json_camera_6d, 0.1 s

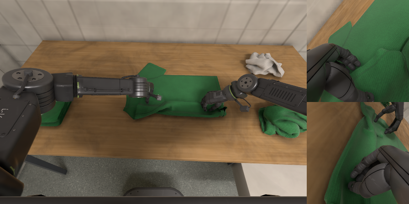R 252 33 681, 0 57 82, -98 -16 12, 6, tips 13 30 104, 18 49 105, 4 49 105, -11 49 102, -23 51 92. L -20 -26 721, 0 57 82, -24 80 -55, 53, tips 12 -7 105, 18 -72 105, 3 -74 105, -11 -72 102, -23 -75 91. Base. Head 0 55. Camera 1394, 0 -57 -82
{"right": {"position": [0.252, 0.033, 0.681], "rotation": [-0.200, 0.805, -0.559, -0.980, -0.163, 0.116], "gripper": 0.006, "thumb": [0.013, 0.030, 0.104], "index": [0.018, 0.049, 0.105], "middle": [0.004, 0.049, 0.105], "ring": [-0.011, 0.049, 0.102], "little": [-0.023, 0.051, 0.092]}, "left": {"position": [-0.020, -0.026, 0.721], "rotation": [0.971, 0.195, -0.136, -0.238, 0.798, -0.554], "gripper": 0.053, "thumb": [0.012, -0.007, 0.105], "index": [0.018, -0.072, 0.105], "middle": [0.003, -0.074, 0.105], "ring": [-0.011, -0.072, 0.102], "little": [-0.023, -0.075, 0.091]}, "base": [0.000, 0.000, 0.000], "head": [-0.001, 0.960]}

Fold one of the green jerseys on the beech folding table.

{"right": {"position": [0.252, 0.034, 0.683], "rotation": [-0.199, 0.805, -0.559, -0.980, -0.161, 0.117], "gripper": 0.007, "thumb": [0.013, 0.030, 0.105], "index": [0.018, 0.049, 0.105], "middle": [0.004, 0.049, 0.105], "ring": [-0.011, 0.049, 0.102], "little": [-0.023, 0.051, 0.092]}, "left": {"position": [-0.020, -0.022, 0.718], "rotation": [0.971, 0.196, -0.136, -0.239, 0.797, -0.555], "gripper": 0.048, "thumb": [0.013, -0.010, 0.105], "index": [0.018, -0.070, 0.105], "middle": [0.003, -0.072, 0.105], "ring": [-0.011, -0.070, 0.102], "little": [-0.023, -0.071, 0.092]}, "base": [0.000, 0.000, 0.000], "head": [-0.001, 0.961]}
